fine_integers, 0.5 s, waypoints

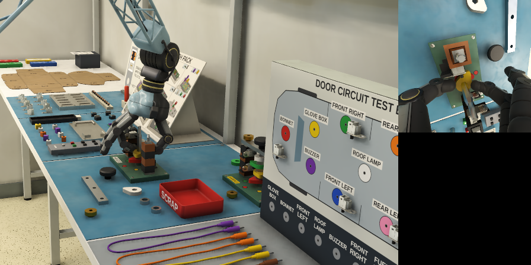R 652 93 54, -19 4 -98, -91 38 20, 29, tips 0 -30 158, 30 96 175, 0 23 161, -30 95 175. Base. Camera -37 -1268 564, 52 80 -28, 84 -54 4
65247,9256,5414,16658,-24900,-2184,2931,0,-2991,15810,3034,9559,17524,0,2270,16119,-3034,9549,17534,0,0,0

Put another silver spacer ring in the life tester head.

65245,9285,5434,16659,-24902,-2190,4603,0,-3603,15796,3034,11852,16272,0,3243,16003,-3034,11568,16394,2,0,-1
